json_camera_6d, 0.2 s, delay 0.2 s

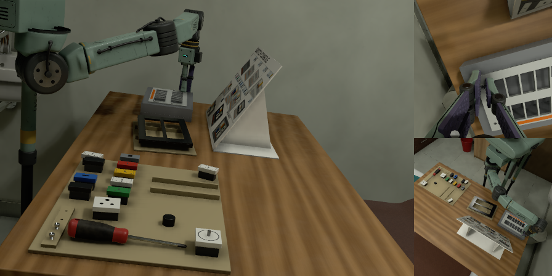R -83 -188 1884, -14 95 29, -25 25 -94, 7. Base. Camera 454, 14 -95 -29
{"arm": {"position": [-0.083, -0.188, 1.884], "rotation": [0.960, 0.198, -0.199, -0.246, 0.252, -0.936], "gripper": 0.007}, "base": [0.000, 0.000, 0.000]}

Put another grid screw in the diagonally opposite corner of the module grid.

{"arm": {"position": [-0.086, -0.187, 1.881], "rotation": [0.393, 0.325, -0.860, -0.909, -0.006, -0.418], "gripper": 0.000}, "base": [0.000, 0.000, 0.000]}
